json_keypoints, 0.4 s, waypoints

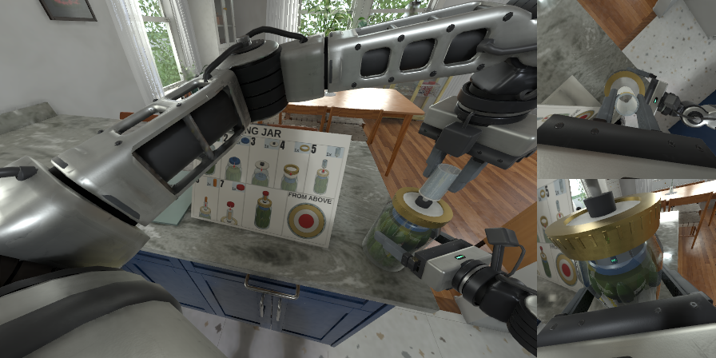R 476 -95 100, 65 67 -34, 72 -70 0, 103. L 479 -94 262, 20 -15 -97, -59 -81 0, 33. Base. Head 31 40. Camera 113 44 461, 65 40 -64, 52 -86 0
{"right": {"points": [397.1, -176.4, 140.9, 431.5, -52.6, 99.9, 519.8, -138.4, 100.0]}, "left": {"points": [454.7, -75.9, 378.4, 463.0, -114.8, 262.2, 494.3, -72.2, 262.2]}, "base": [0.0, 0.0, 0.000], "head": [0.545, 0.700]}

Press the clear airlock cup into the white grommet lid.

{"right": {"points": [397.0, -176.5, 141.2, 434.6, -56.1, 100.3, 515.9, -134.7, 100.0]}, "left": {"points": [454.9, -75.8, 359.6, 466.1, -110.7, 243.4, 491.5, -76.1, 243.4]}, "head": [0.544, 0.698]}
